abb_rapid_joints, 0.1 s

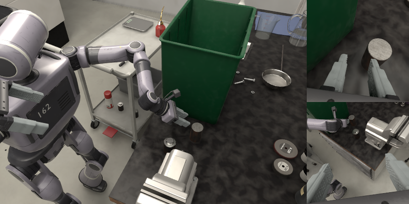R joints 134 51 -66 96 -59 95 20, 350 -188 458, 49 53 -69, 72 -69 -2, 94. L joints 94 32 -99 92 -137 84 93, 616 232 87, 68 36 -64, 47 -88 -1, 38. Torso joints 371. Camera 739 -416 870, -27 64 -72, 92 39 0
T_ROB_R: MoveAbsJ [133.8,51.2,-65.6,96.3,-59.4,94.5,20.0], vmax, fine, tool0;
T_ROB_R: g_MoveTo 94.0;
T_ROB_L: MoveAbsJ [94.3,31.9,-98.7,91.8,-136.9,84.1,92.7], vmax, fine, tool0;
T_ROB_L: g_MoveTo 38.5;
Set_torso [370.6];

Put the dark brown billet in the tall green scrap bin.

T_ROB_L: MoveAbsJ [95.8,32.7,-97.3,91.9,-134.9,78.9,85.4], vmax, fine, tool0;
T_ROB_L: g_MoveTo 70.8;
